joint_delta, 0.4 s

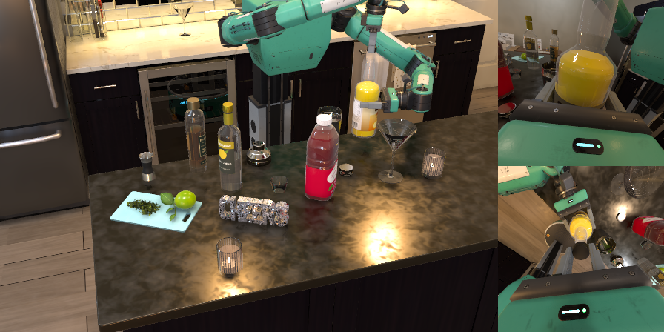R joints 111 3 -80 71 107 -107 -160, 579 78 378, -1 -1 -100, 79 -61 0, 31. L joints 57 35 -60 83 -29 77 -84, 571 63 182, -44 -90 0, -90 44 0, 81. Torso joints 841. Base. Camera 2135 -982 1042, -80 31 -52, 37 93 -2

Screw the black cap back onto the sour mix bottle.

R500501500502500500501469 L501501500502501499501490 B500500500
